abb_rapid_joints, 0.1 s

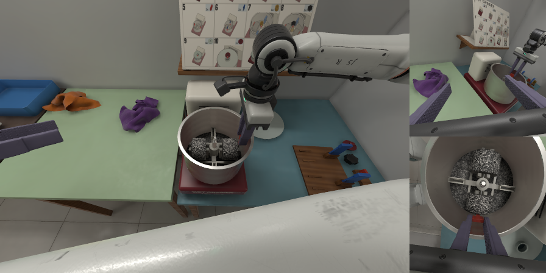R joints 92 48 -90 121 -88 91 -5, 377 -179 217, 0 -1 -100, 98 -20 0, 27. L joints -19 49 43 125 -65 73 -16, 388 276 345, 51 -79 -34, -66 -62 42, 128. Torso joints 376. Base. Camera 141 -13 594, 56 -11 -82, -19 -98 0
T_ROB_R: MoveAbsJ [92.4,48.0,-89.8,121.2,-87.6,91.5,-5.4], vmax, fine, tool0;
T_ROB_R: g_MoveTo 26.7;
T_ROB_L: MoveAbsJ [-18.8,49.2,42.6,125.3,-65.5,73.0,-16.1], vmax, fine, tool0;
T_ROB_L: g_MoveTo 128.0;
Set_torso [376.2];
Set_base [0.0,0.0,0.0];

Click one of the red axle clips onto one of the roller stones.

T_ROB_R: MoveAbsJ [90.9,48.0,-90.7,121.4,-89.6,90.3,-5.3], vmax, fine, tool0;
T_ROB_R: g_MoveTo 0.1;
Set_base [0.0,-0.1,0.0];
